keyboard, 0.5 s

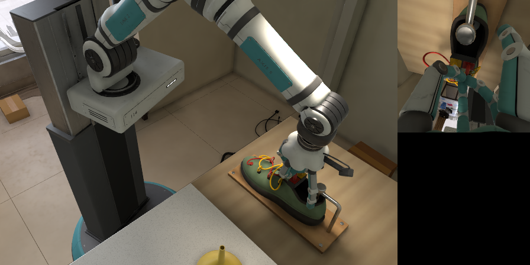R 248 678 574, 2 97 25, -100 0 6, 0, tips 0 -7 134, 88 -29 145, 4 6 136, -6 6 135, -89 -29 146. Base. Camera 825, 0 69 73, 100 0 0

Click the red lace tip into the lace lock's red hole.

> r5 thumb 0 -2 1 index 5 -1 -2 middle 1 1 1 ring -1 1 1 little -4 -1 -3
